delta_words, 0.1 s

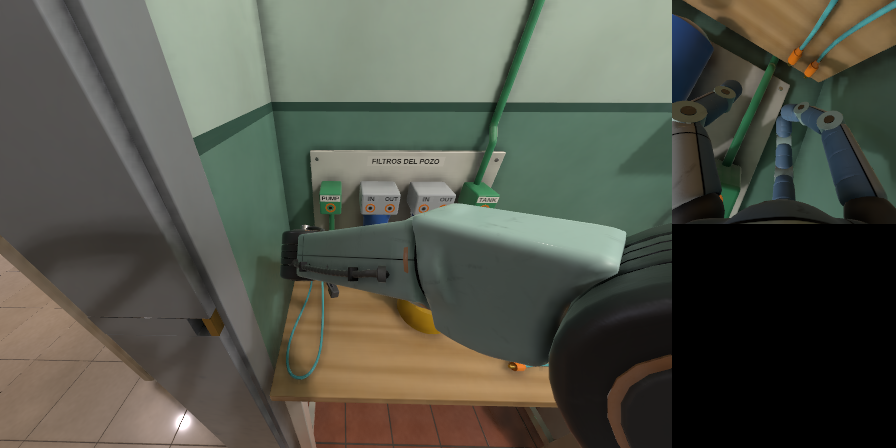R -45 414 453, 2 67 74, -100 0 3, 33, tips 0 -57 149, 5 2 144, -9 5 147. Base. Camera 543, 0 57 82, 100 0 0

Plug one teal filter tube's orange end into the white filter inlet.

R down 12 near 1 close 1t500500500i499500499m500500500 B500500500
